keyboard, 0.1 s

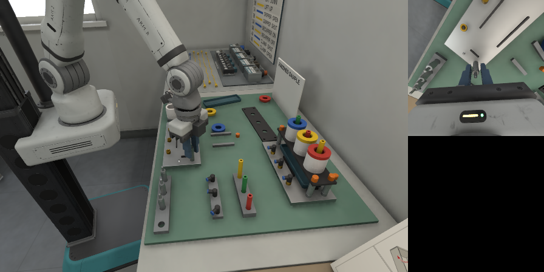R -50 420 495, 0 100 0, 61 0 79, 21. Base. Camera 1302, -2 59 80, 100 3 0

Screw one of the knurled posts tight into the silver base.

> e8 x11
